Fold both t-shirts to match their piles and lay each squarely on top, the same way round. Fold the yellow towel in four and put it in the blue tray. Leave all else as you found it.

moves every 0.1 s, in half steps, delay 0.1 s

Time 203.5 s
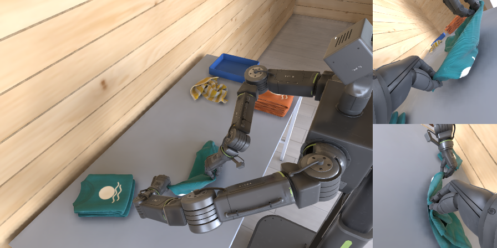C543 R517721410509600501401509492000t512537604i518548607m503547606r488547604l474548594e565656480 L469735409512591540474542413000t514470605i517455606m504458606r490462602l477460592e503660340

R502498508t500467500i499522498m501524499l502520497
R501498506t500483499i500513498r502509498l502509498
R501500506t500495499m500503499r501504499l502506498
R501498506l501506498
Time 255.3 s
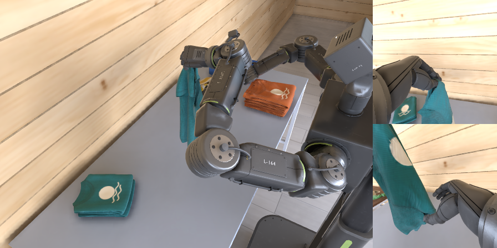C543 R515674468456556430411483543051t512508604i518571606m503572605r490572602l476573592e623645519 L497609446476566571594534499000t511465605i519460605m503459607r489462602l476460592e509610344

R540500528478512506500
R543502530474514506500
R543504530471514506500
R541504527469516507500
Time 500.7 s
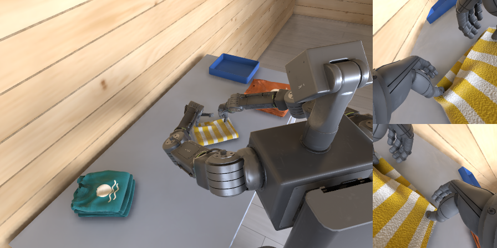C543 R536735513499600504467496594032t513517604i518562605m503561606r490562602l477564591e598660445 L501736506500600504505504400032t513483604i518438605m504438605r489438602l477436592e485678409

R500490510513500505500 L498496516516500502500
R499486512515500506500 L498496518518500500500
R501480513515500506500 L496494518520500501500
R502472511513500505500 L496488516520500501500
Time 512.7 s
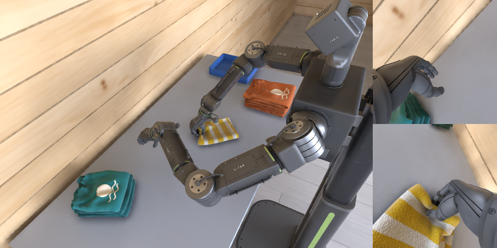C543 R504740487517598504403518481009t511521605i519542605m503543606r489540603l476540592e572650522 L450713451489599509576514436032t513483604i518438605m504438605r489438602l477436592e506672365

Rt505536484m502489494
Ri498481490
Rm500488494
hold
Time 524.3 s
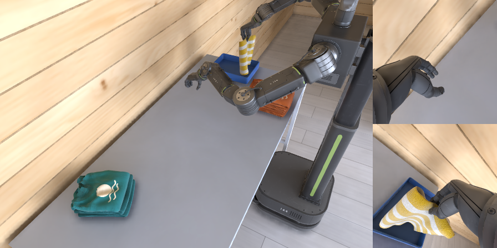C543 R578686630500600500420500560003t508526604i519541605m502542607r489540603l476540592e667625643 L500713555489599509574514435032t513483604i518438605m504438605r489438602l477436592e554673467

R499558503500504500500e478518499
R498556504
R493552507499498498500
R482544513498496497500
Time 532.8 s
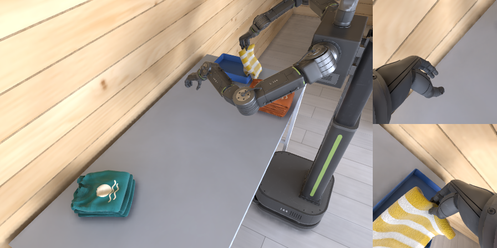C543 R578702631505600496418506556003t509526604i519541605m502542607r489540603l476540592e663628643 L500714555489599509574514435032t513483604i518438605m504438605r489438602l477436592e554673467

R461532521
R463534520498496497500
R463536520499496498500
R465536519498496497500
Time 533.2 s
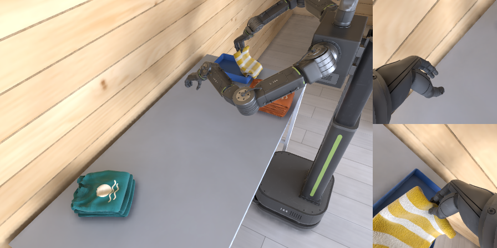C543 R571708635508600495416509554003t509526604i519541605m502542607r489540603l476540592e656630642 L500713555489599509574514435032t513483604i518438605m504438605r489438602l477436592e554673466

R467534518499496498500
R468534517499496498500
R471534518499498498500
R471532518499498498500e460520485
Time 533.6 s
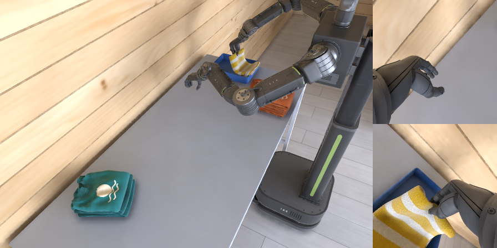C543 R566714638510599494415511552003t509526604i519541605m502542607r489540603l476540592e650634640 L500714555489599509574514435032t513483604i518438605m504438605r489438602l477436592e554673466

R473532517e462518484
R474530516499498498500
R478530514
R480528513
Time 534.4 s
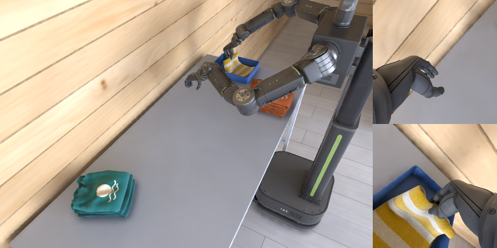C543 R558723643512599493415514550003t509526604i519541605m502542607r489540603l476540592e640641636 L500714555489599509574514435032t513483604i518438605m504438605r489438602l477436592e554673466

hold
hold
R497502499501496502500
R488504500501494502500
R483510499501490502500
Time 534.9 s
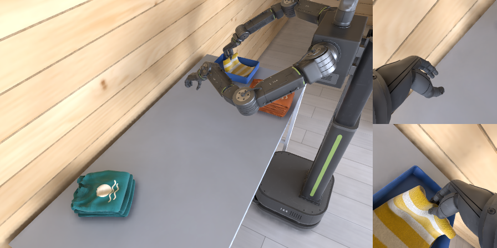C543 R557724643512599493414514550003t509526604i519541605m502542607r489540603l476540592e640641635 L500713555489599509574514435032t513483604i518438605m504438605r489438602l477436592e554673466

R478512499501488502500
R478518499501488502500
R477520500501486502500
R477522500502486503500
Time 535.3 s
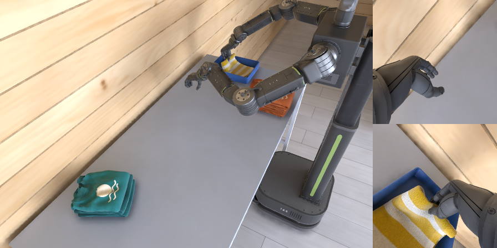C543 R554726643512599494411513544003t509526605i519541605m502542607r489540603l476540592e637644634 L500714555489599509574514435032t513483604i518438605m504438605r489438602l477436592e554673466

R477524500503488505500
R478526499503488505500
R481528500502490508500
R484526501502490508500
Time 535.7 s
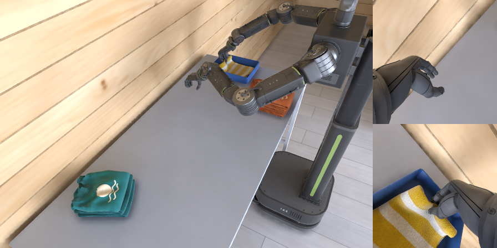C543 R549730643510599496408511538003t509526605i519541605m502542607r489540603l476540592e634648631 L500714555489599509574514435032t513483604i518438605m504438605r489438602l477436592e554673466

R487524501502492508500
R493518500
hold
hold
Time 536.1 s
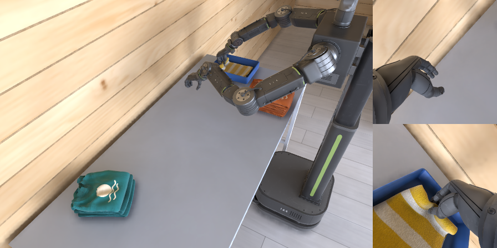C543 R547734644507600497406507534003t510526604i519541605m502542607r489540603l476540592e632653629 L500714555489599509574514435032t513483604i518438605m504438605r489438602l477436592e554673466

hold
hold
R502498499501500502500t506532486i497483492m502489494r500500499l500502500
R502496499500500504500t505517494i499496498m501500498r499508500l498508501
R502496499501502506500t503500499i500511501m501511499r499515500l499516501
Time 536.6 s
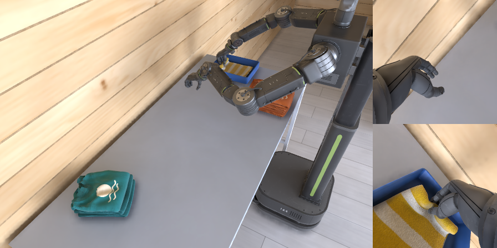C543 R547734644506600498406507534003t509526604i518542605m502543607r489541603l476541592e632653629 L500714555490599509574514435032t513483604i518438605m504438605r489438602l477436592e554673466

R502496499502502508500t503493500i500516501m501513499r500516499l500516500
R502496499502502508500t503492500i499516499m501510497r501511500
R502496499502502508500t502492501i499513498m501508499r501507499l501506499e500492500
R503496498502502508500t501497500i499504499l501504500
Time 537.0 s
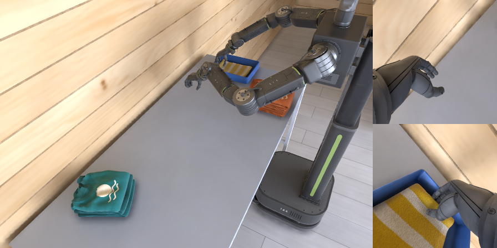C543 R546734644502600499406503535023t512521604i518558606m503556605r489557603l476557592e633653629 L500714555490599509574514435032t513483604i518438605m504438605r489438602l477436592e554673466

R503496498504502507500m500502500l501503500
R502496499504502507500t500501500i500498500
R502496499504502507500
hold
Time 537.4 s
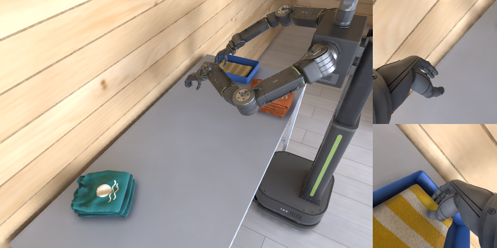C543 R546734644498600501407498536027t513519604i517560605m503559605r489560602l477561592e633651630 L500714555489599509574514435032t513483604i518438605m504438605r489438602l477436592e554672466

Ri500499500
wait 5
R504498500
hold
hold
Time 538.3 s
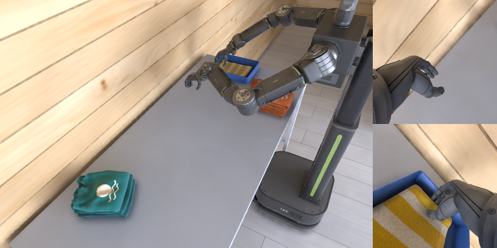C543 R546734644497600501407496536027t513520605i517559605m503559605r489560602l477561592e634651630 L500714555490599509574514435032t513483604i518438605m504438605r489438602l477436592e554672466

hold
R500486500501504506500
R498474501505506511500
R497462502505508516500
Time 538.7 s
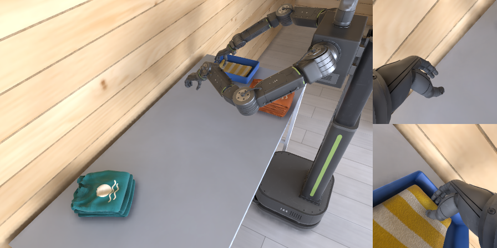C543 R546733644495600502407495537027t513520605i517559605m503559605r489560602l477561592e634651631 L500714555490599509574514435032t513483604i518438605m504438605r489438602l477436592e554672466

R497456502505508516500
R499452503505508511500
R499448503502508508500
R501446502502508503500
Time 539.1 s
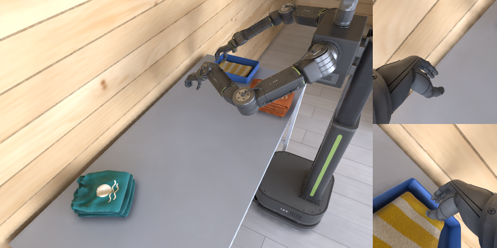C543 R545726645488599505410487541027t513520605i517559605m503559605r489560602l477561592e637650633 L500714555490599509574514435032t513483604i518438605m504438605r489438602l477436592e554672466

R503446501500508500500
R506448501e501468506
R509452504499504498500e506464506
R515452505
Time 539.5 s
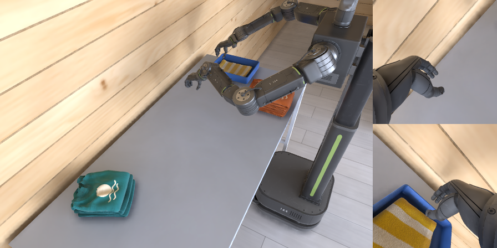C543 R545718646488599506411486544027t513520605i517559605m503559605r489560602l477561592e640646635 L500714555490599509574514435032t513483604i518438605m504438605r489438602l477436592e554672466

R520454506499504498500
R527454509
R532456511499504498500
R539458514
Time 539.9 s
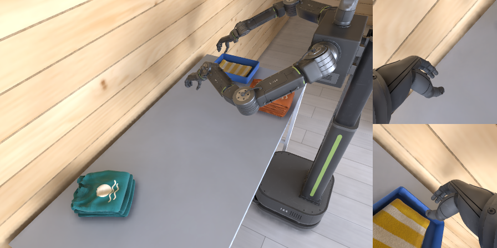C543 R548710647488599506412487546027t513520605i517559605m503559605r489560602l477561592e643640637 L500714555490599509574514435032t513483604i518438605m504438605r489438602l477436592e554672466

R543458513498502497500
R549462515498502497500
R553464517
R558468518499504498500
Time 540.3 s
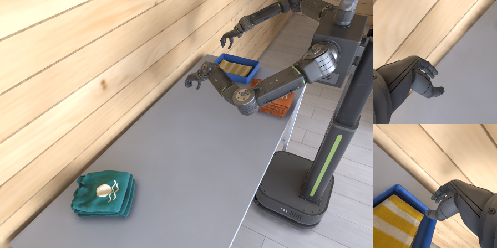C543 R555704650490599505413489547027t513520605i517559605m503559605r489560602l477561592e650636640 L500714555490599509574514435032t513483604i518438605m504438605r489438602l477436592e554672466

R559470520499504498500
R562472521e552480513
R564476520498502497500
R564480520498502497500
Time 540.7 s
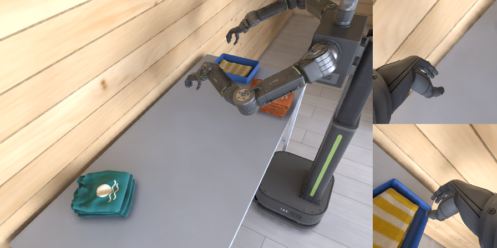C543 R564699653490599505414489549027t513520605i517559605m503559605r489560602l477561592e659634643 L500714555490599509574514435032t513483604i518438605m504438605r489438602l477436592e554672466

R563484518
R560486517499502498500
R557488517499502498500
R542492512
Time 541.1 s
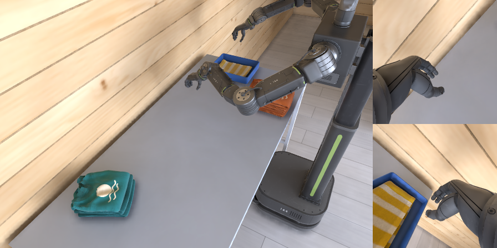C543 R574697656492600504414490550027t513520605i517559605m503559605r489560602l477561592e669632644 L500713555490599509574514435032t513483604i518438605m504438605r489438602l477436592e554672466

hold
hold
hold
hold
hold
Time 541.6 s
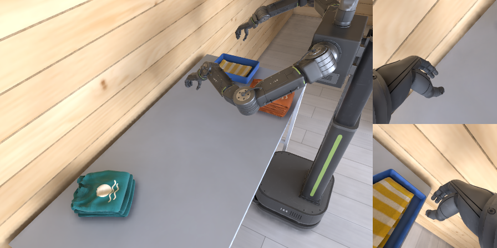C543 R578696657492600504414491550027t513520605i517559605m503559605r489560602l477561592e674632645 L500714555490599509574514435032t513483604i518438605m504438605r489438602l477436592e554672467

R506496494t500497500i500503500m500503500r500503500l500503500 L509494492t500504500i500497500m500497500r500496500l500496500
R512496488t500491500i500509500m500509500r500508500l500509500 L516488483500498500500t500509500i500491500m500491500r500491500l500491500
R516494483t500486500i500514500m500514500r500512500l500514500 L523484476t500514500i500486500m500486500r500487500l501489500
R518494480t500483500i500517500m500516500r500516500l500513499 L526482474499498498500t500517500i500483500m500483500r500485500l501488498
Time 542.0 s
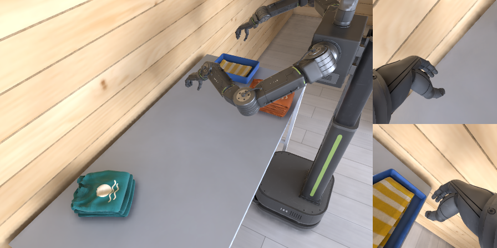C543 R578696657492600504414491551037t513515605i518564605m503565605r489565602l477567592e674632645 L501713554489599509575514435043t512488604i518433605m504432605r489432602l477430592e554672465

R520492479t500482500i500517500m500517500r500517500l500512497 L527480472499498498500t500518499i500483500m500482500r500483500l500488496
R521494477t500483498i500516499m500516500r500518500l500513494 L530480472499498498500t500515499m500486500r500485500l499488494
R521492477t500489498m500512500 L531478470499496498500l499493496
R523492476i500505499r500506500l500506497 L534478467i500497499l500495497
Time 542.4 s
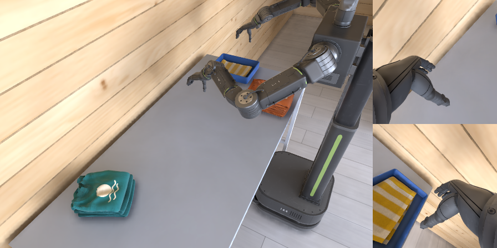C543 R581695653492600504414491551080t513493604i518586605m503585605r489587602l477584588e677632645 L506710549490599508576513436081t512509603i518413605m503412605r489412603l477416588e554671460

R523492476l500502499 L533476466499496498500i500498499
R524494474 L535476465
R524494474 L535476465499498498500
R525494473 L535476465499496498500
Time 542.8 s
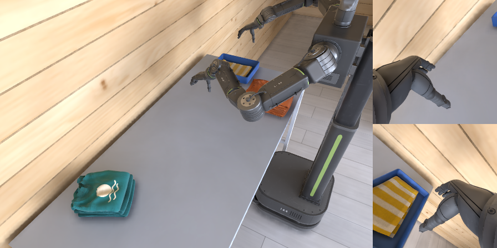C543 R585694650492600504414491551081t513490603i518589604m503589605r489590602l477587586e681632644 L511706544490599508577513437081t512511603i518414605m503411605r489410602l477414587e556670454

R526492474 L537476465498496497500
R526492474 L537476465
R526492474 L536474464498498497500
R524494474 L535474465499496498500
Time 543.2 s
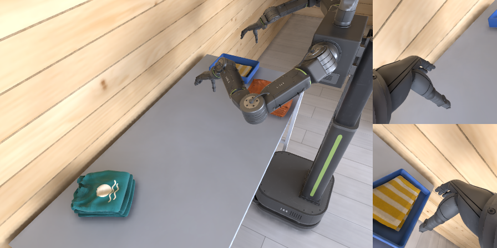C543 R589693646492600504414491551081t513490603i518589604m503589605r489590602l477588586e685633644 L516702539491599507578511439081t512511603i518414605m503411605r489410602l477413586e557668448

R524494474e512496497 L535476465
R523494476 L533476466499496498500
R523494476 L534478467
R523494476 L532478468498498497500
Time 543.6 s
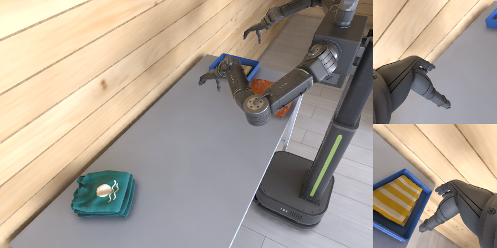C543 R592692642492600504414491551081t513490603i518589604m503589605r489590602l477588586e688633644 L522698533491599506580511440081t512511603i518414605m503411605r489410602l477413586e559665442

R521494477 L531480470499498498500
R520494479 L527480472499498498500
R519494481 L526482474499496498500
R517494482 L523484476
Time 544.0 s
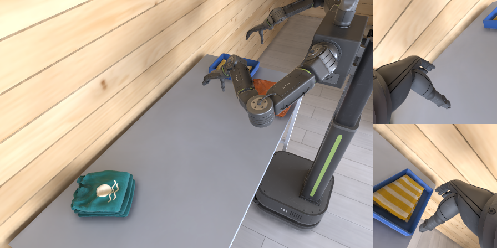C543 R596692638492600504414491551081t513490603i518589604m503589605r489590602l477588586e691633643 L526695528492600506580510441081t512511603i518414605m503411605r489410602l477413586e560662438

L518488484
hold
hold
hold
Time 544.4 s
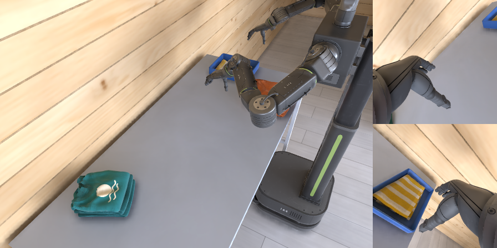C543 R597691637492600504414491551081t513490603i518589604m503589605r489590602l477588586e693634643 L529694526493600505581509442081t512511603i518414605m503411605r489410602l477413586e562660435

hold
hold
hold
L501500497
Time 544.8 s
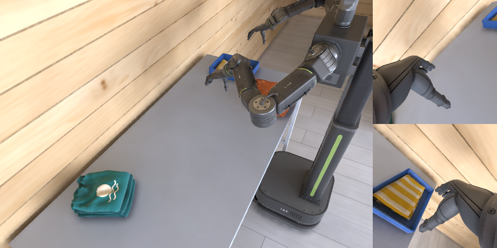C543 R597691637492600504414491551081t513490603i518589604m503589605r489590602l477588586e693634643 L529694526493600505581509442081t512511603i518414605m503411605r489410602l477413586e562660435

hold
hold
hold
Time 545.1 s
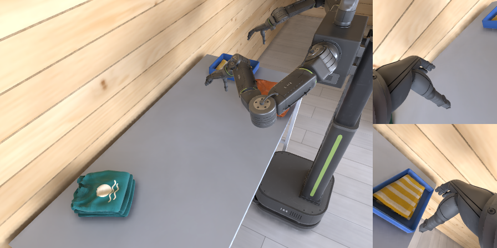C543 R597691637492600504414491551081t513490603i518589604m503589605r489590602l477588586e693634643 L529694526493600505581509442081t512511603i518414605m503411605r489410602l477413586e562660435

hold
L502498499
done
